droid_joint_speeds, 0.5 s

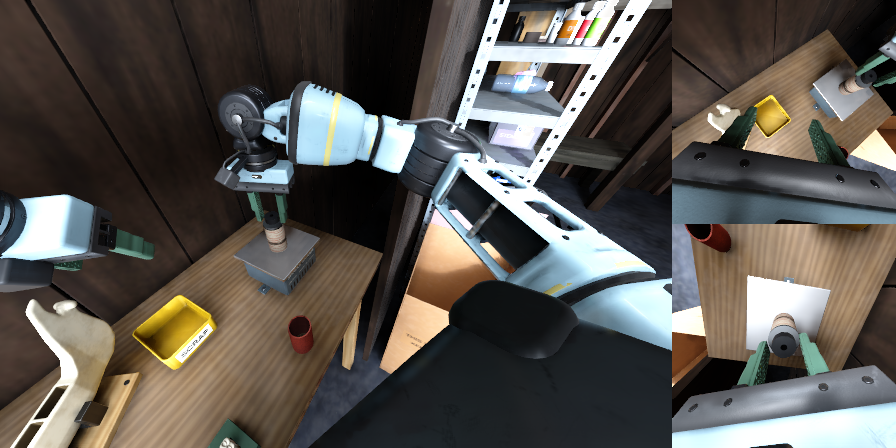R joints 121 25 -83 77 -87 100 -88, 582 -147 180, 0 1 -100, 64 77 0, 42. L joints 123 34 -71 117 -104 92 60, 505 87 265, 51 -19 -84, -35 -94 0, 73. Torso joints 415. Base. Camera 180 -47 481, 64 -43 -64, -56 -83 0

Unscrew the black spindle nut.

[0.00, 0.00, -0.01, 0.01, 0.00, 0.00, 2.08, 0.62, 0.00, 0.00, 0.00, 0.00, 0.00, 0.00, 0.00, 0.34, 0.000, 0.000, 0.000, 0.000]
